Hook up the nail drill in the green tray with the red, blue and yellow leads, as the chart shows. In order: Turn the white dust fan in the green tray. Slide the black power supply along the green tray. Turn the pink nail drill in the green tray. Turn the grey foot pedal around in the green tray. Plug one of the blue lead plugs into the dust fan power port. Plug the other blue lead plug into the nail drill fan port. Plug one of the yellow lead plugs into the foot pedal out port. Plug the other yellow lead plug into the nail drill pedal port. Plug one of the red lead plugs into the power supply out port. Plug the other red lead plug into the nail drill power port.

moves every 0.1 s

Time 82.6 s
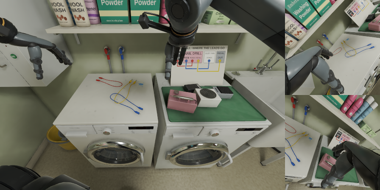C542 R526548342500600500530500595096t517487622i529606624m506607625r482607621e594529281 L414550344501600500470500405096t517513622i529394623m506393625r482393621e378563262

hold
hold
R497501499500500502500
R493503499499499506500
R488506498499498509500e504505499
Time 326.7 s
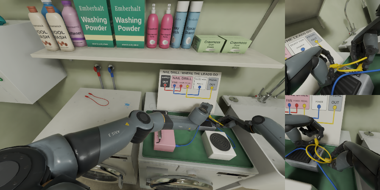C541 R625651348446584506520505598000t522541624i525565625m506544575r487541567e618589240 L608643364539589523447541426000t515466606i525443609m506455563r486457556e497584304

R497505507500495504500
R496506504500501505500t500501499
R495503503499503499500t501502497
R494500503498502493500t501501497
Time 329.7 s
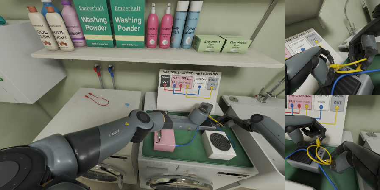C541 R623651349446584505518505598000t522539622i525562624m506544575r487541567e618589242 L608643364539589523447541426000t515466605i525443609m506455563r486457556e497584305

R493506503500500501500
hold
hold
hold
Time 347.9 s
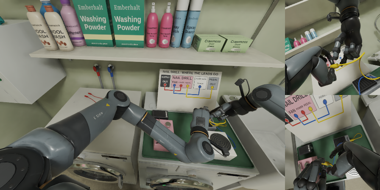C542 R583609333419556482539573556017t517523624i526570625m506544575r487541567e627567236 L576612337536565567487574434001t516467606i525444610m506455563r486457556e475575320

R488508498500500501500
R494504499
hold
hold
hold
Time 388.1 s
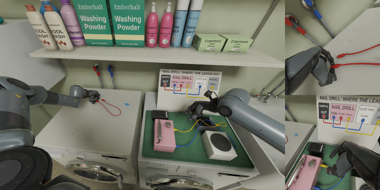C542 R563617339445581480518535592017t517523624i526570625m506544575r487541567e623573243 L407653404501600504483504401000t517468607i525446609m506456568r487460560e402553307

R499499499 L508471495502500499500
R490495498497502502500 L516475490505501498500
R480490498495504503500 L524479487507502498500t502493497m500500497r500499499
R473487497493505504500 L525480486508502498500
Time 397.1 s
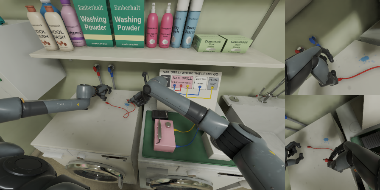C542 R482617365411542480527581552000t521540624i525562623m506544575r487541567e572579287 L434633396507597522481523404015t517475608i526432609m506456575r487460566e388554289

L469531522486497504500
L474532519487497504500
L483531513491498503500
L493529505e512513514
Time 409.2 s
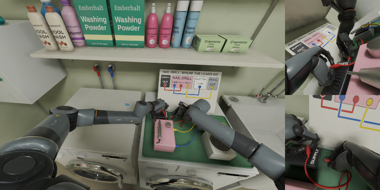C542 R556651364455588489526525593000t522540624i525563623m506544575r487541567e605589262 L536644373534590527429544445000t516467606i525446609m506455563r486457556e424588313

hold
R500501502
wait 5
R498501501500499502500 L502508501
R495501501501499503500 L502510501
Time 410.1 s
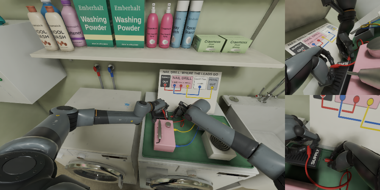C542 R555651364453588489525525594000t522540624i525563623m506544575r487541567e605589263 L536644373534590527429544445000t516467606i525446609m506455563r486457556e424588313

R495501501 L502510501
R496501502500500501500e500498502 Lt502494499
R497502502
R498501503
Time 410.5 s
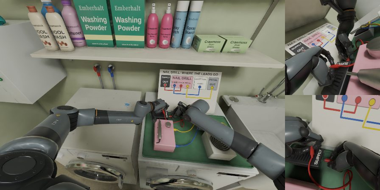C542 R553650364452587489524525594000t522540624i525563623m506544575r487541567e605589263 L537645373534590527428543445000t516467606i525446609m506455563r486457556e424587313

R497502502
R497502502
R498502502
hold
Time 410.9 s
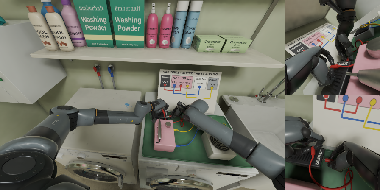C542 R552650364452587490524525594000t522540624i525563623m506544575r487541567e605589263 L536645373534590527428543445000t515467606i525446609m506455563r486457556e424587314

hold
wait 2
R498501502
R496501502
R495501502
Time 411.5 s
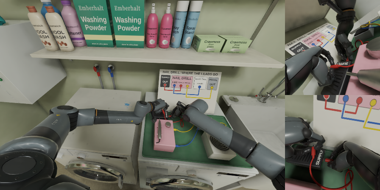C542 R551650364452587490525525594000t521540624i525563623m506544575r487541567e604590264 L536645373534590527428543445000t515467607i525446609m506455563r486457556e424587314

R495502502
R494502502500501501500
R493501502
R493501502500498501500
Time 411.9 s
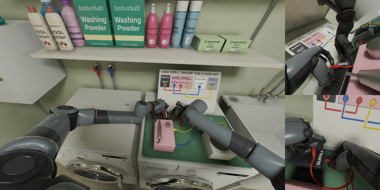C542 R550650364452587490526525593000t521541623i525563623m506544575r487541567e604590264 L536645373534590527428543445000t515467607i525446609m506455563r486457556e424587314

R493501504500496501500
R493502503
R492502502499500501500
hold
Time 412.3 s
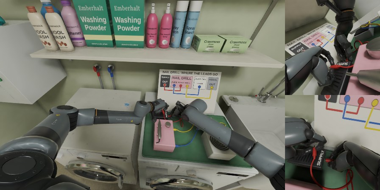C542 R550650365452587489524525594000t520541623i525563623m506544575r487541567e603590264 L536645373533590527428543445000t515467607i525446609m506455563r486457556e424587314

hold
hold
R493502501
R493502500500500500500
R492502500500501500500
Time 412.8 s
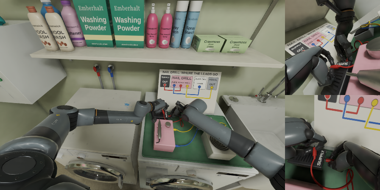C542 R550650364452587490525525594000t520541623i525564624m506544575r487541567e603590264 L536645373534590527428543445000t515467607i525446609m506455563r486457556e424587314

R492502500500502500500
R492502501500498501500
R492502503500494502500
R492502503499498501500
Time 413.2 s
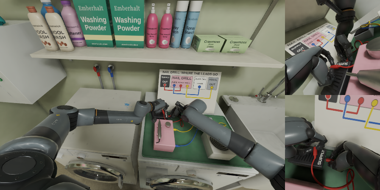C542 R550650364452587489524525594000t520542623i525564624m506544575r487541567e603590264 L536645373533590527428543445000t515467607i525446609m506455563r486457556e424587314

R491502501499503500500
R491502500500502501500
R491502501500498502500
hold
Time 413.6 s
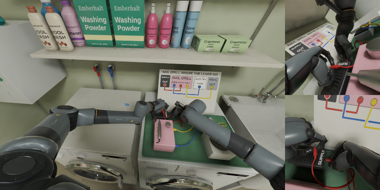C542 R549650364452587490526525593000t519542623i525564624m506544575r487541567e603590264 L536645373533590527428543445000t515467607i525446609m506455563r486457556e424587314

R492501503500497501500
hold
hold
R491502502500497501500
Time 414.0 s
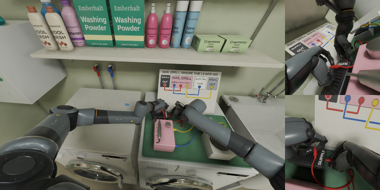C542 R549650364452587489525525594000t519542623i525564624m506544575r487541567e603590264 L536645373533590527428543445000t515467607i525446609m506455563r486457556e424587314

hold
R490502501500500501500
R490501500500503500500e500500500
R490501501500500501500
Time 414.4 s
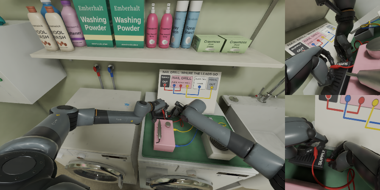C542 R549650364453587490526525593000t519542623i525564624m506544575r487541567e603590264 L536645373533590527428543445000t515467607i525446609m506455563r486457556e424587314

R491502503500495502500
R491502503500496502500
R491501502500500501500
hold
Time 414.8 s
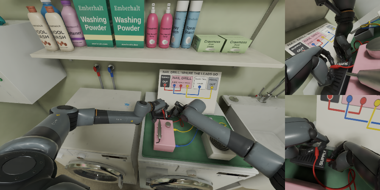C542 R548650364452587490524525594000t519542623i525564624m506544575r487541567e603589264 L536645373534590527428543445000t515467607i525446609m506455563r486457556e424587314

hold
hold
R493501501
R492501501
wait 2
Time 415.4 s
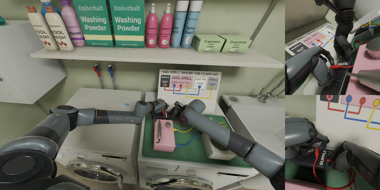C542 R548650364452587490525525594000t519542623i525564624m506544575r487541567e603590264 L536645373533590527428543445000t515467607i525446609m506455563r486457556e424587314

R496501502
R499501502
R501501501
R503501501499500500500
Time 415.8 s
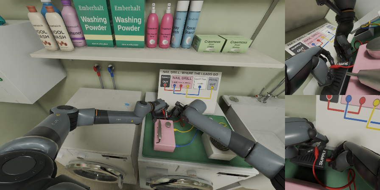C542 R549650364452587490524525594000t520542623i525565624m506544575r487541567e604590264 L536645373534590527428543445000t515467607i525446609m506455563r486457556e424587314

hold
hold
Rt501500500i499489497 L501508501
R501501501i500496499 L501507501
R500501501t500500499i500501500 L501505501
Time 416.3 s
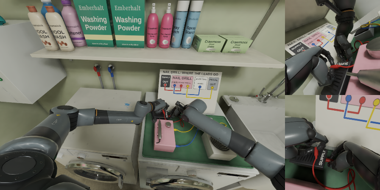C542 R549650364452587489524525594000t520540624i525564624m506544575r487541567e604589264 L537644372534590527428543445000t515467607i525446609m506455563r486457556e424587313

R500499500t500501499i500502500 L500504501
R503491500t500500499i500502500 L500501500
R507481501t500498500i500502500 L500497500
R508473501t500492500i501506500 L499487500501499498500
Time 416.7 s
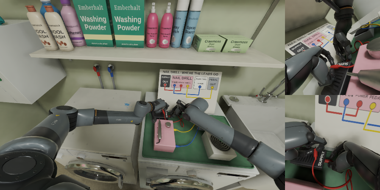C542 R550646363452587489524525594000t520540623i525567624m506544575r487541567e606588263 L536644372534590527429544445000t515467607i525446609m506455563r486457556e423587312

R511470499499501502500t499485501i501507501 L499477499502497498500
R518467493495504504500t498486501 L499471497502496497500
R526466488492507507500t497490500i500501500e518480490 L501469494502496497500e492488502
R531466486490508509500i500498500 L502469487503493496500e492493499
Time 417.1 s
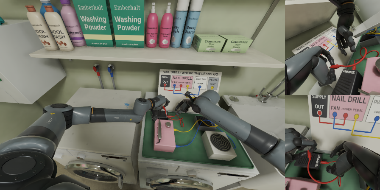C542 R558633361446583487528532590017t518525624i526573625m506544575r487541567e612581260 L536633371536588531433548443001t516468607i525446609m506455563r486457556e420583313

R532467485489508509500i500497500 L504469480504491495500
R528467482489509510500i500497500 L506472473505489493500
R524469480488510510500i500498500 L506474470506488493500
R518474478488509510500 L509477468506488492500
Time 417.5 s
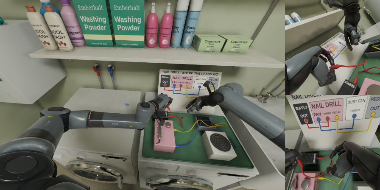C542 R569619353433572483534550579017t517523623i526570625m506544575r487541567e618574253 L538620361538582543447557437001t516468607i525446609m506455563r486457556e418587310

R512478476488509510500 L513480469506488492500e516523494
R506482475487510511500 L518487471506487493500e526526496
R503485475488510510500 L522493473506488493500e534528495
R501488478490508509500 L525498475505489493500e538527493
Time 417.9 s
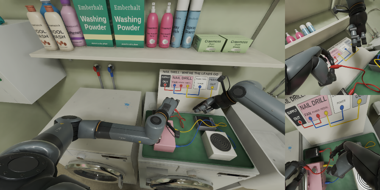C542 R572609343421559482536568564017t517523623i526570625m506544575r487541567e623570246 L545613350538573556466568435001t516468607i525446609m506455563r486457556e428598307

R500491483492506507500 L526501477505490494500e540524492
R500494491495503504500 L524502480504491495500e538519492
L520502484504492495500
L512502491
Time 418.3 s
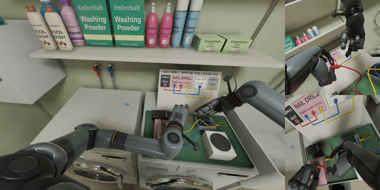C542 R572607338416552482535575557017t517523623i526570625m506544575r487541567e624569243 L555613341535566566481574436001t516468607i525446609m506455563r486457556e444606304

hold
L499500500
hold
Lt502493497i500506497
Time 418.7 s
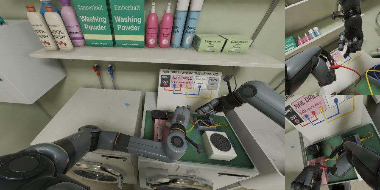C542 R572607338417552482535575557017t517523623i526570625m506544575r487541567e624569243 L556613341535566567482575436001t516468607i525446609m506455563r486457556e446607303

hold
R500500499
R500500498 L500501500
hold
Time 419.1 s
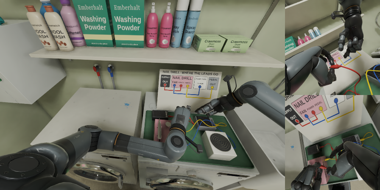C542 R572607338417552482535575557017t517523623i526570625m506544575r487541567e624569243 L556614341535566567482575436000t516467607i525446609m506455563r486457556e445607303

hold
hold
hold
hold
R491505497500504501500
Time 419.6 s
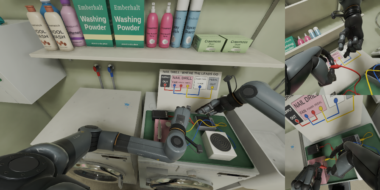C542 R572607338416552483535575556017t517523623i526570625m506544575r487541567e624569242 L556614341535566567482575436000t516467607i525446609m506455563r486457556e445607303

R482510493500508503500
R477512491501508504500
R478512492501507503500
R482510495
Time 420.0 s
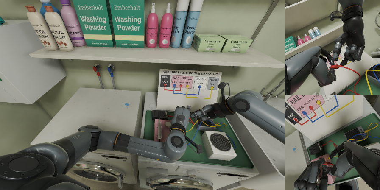C542 R563612335413548492538576553017t517523623i526570625m506544575r487541567e625571238 L556614341535566567482575436000t516467607i525446609m506455563r486457556e445607303

R486507498500502501500
R492505499
hold
hold
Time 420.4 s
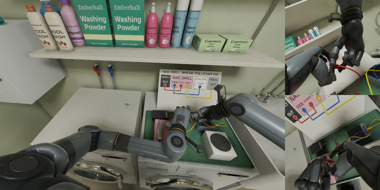C542 R560613334412548493538576552017t517523623i526570625m506544575r487541567e625573238 L556614341535566567482575436000t516467607i525446609m506455563r486457556e445607303

hold
hold
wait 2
Rt504509501i499495501
Ri499490497
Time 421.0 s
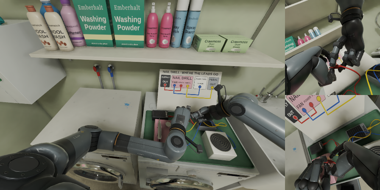C542 R560613335412548493538576552015t518525623i526569625m506544575r487541567e625573238 L556614341535566567482575436000t516467607i525446609m506455563r486457556e445607303

Rt503510500i499490497
Rt502513499i499490497
Ri499490496
Rt501510498i499490496
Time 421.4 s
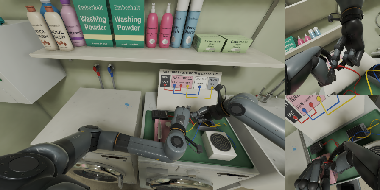C542 R560613335412548493538576552000t521535624i525560623m506544575r487541567e625573238 L556614341535566567482575436000t516467607i525446609m506455563r486457556e445607303

Rt502515496
Rt503520494
hold
Rt504520493
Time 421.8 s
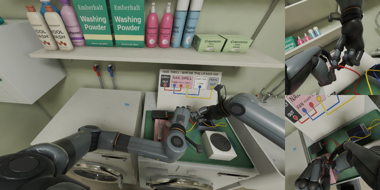C542 R560613335412548493537576553000t521538624i525561623m506544575r487541567e625573238 L556614341535566567482575436000t516467607i525446609m506455563r486457556e445607303

hold
hold
Lt501497499i500503499
Lt500500499i500501500
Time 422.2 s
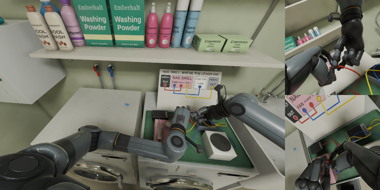C542 R560613334412548493537576553000t521539624i525562623m506544575r487541567e625573238 L556614341535566567482575436001t515468607i525446609m506455563r486457556e445607303

Lt500501500i500499500
Lt500502500i500498500
Lt500502500i500497499
Lt500503500i500497500
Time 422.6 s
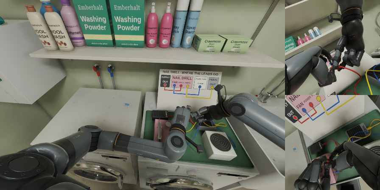C542 R560613335412548493538576552000t521540624i525563623m506544575r487541567e625573238 L556614341535566567482575436004t515470607i525444609m506455563r486457556e445607303

Lt501507500i501490500m500501505r500502504
Lt501507501i501489500m500502507r500501505
Lt502503500m500502507r500500506
Lm500500506r500501506
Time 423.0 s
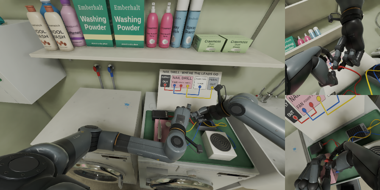C542 R560613335412548493538576552000t521540624i525563623m506544575r487541567e625573238 L556614341535566567482575436015t516476608i526433609m506457570r487458561e445607303

Li500499500m500499505
Lr500501504
hold
Lr500500501
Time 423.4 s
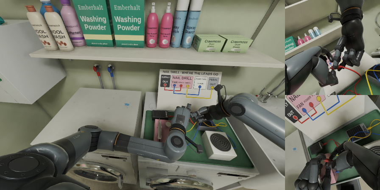C542 R560613335412548493538576552000t521540624i525563623m506544575r487541567e625573238 L556614341535566567482575436014t517475607i526432609m506456575r487459566e445607303

L497496498
L491490495
L484489493498501500500
L479493492495504499500
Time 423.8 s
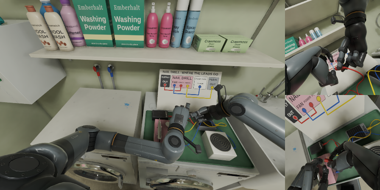C542 R560613335412548493537576552000t521540624i525563623m506544575r487541567e625573238 L553611339535567566481574435014t517475607i526432609m506456575r487459566e442607303

R501500500501498498500 L477500491492508499500e465492499
R503501499504495496500 L477507492489510499500
R506502497507493493500 L480513494487511499500
R508502495509491491500 L485517496487512499500
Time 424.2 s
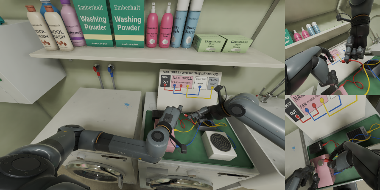C542 R562614334416553491538571559000t522540624i525563623m506544575r487541567e625572237 L544613335545575549473564428014t517475607i526432609m506456575r487459566e426603301

R509502495510489491500 L492521498488512499500
R509503495510489491500 L497525502488512499500e480487499
R507506495510489490500 L500525504489511498500e486489501
R504509494510489490500 L500521504491508499500
